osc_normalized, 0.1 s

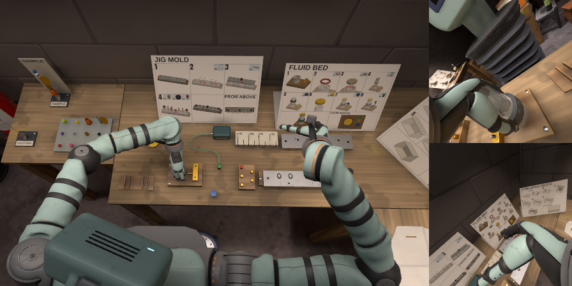R 383 -394 479, 62 50 -60, 32 -86 -39, 81, tips 13 -10 103, 18 89 104, 3 90 105. L 381 -38 75, 0 0 -100, 95 30 0, 55, tips 13 -6 105, 20 -74 106, 5 -74 105. Base. Camera 43 -186 1187, 38 1 -93, 1 -100 0

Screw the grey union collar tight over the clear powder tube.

[0.000, 0.000, 0.000, 0.000, 0.000, 0.000, -1.00, 0.000, 0.000, 0.000, 0.000, 0.000, 0.000, 0.000, 0.000, 0.000, 0.001, 0.000, -0.003, -0.001, -0.004, -0.309, 0.07, 0.001, -0.030, -0.012, 0.000, 0.017, -0.003, 0.000, 0.016, -0.005, 0.000, 0.000, 0.000]
